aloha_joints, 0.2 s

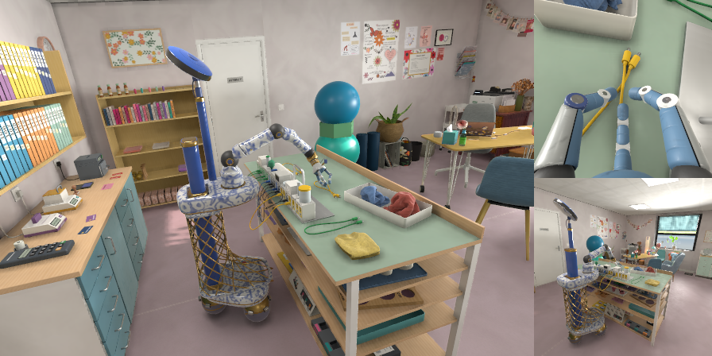R joints 6 60 22 78 -77 68 -121, 658 -110 918, 18 -71 -68, -97 0 -26, 20, tips 0 -18 146, 16 9 146, -15 9 146. Torso joints 584. Base. Camera -78 -1723 1660, 19 91 -36, 97 -24 -8
[0.109, 1.039, 0.378, 1.363, -1.347, 1.179, -2.113, 0.14, 0.000, -0.018, 0.146, 0.016, 0.009, 0.146, -0.015, 0.009, 0.146, 0.584, 0.000, 0.000, 0.000]

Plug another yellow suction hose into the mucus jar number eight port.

[0.107, 1.020, 0.398, 1.407, -1.361, 1.174, -2.363, 0.15, 0.000, -0.018, 0.147, 0.015, 0.009, 0.146, -0.015, 0.009, 0.146, 0.584, 0.000, 0.000, 0.000]
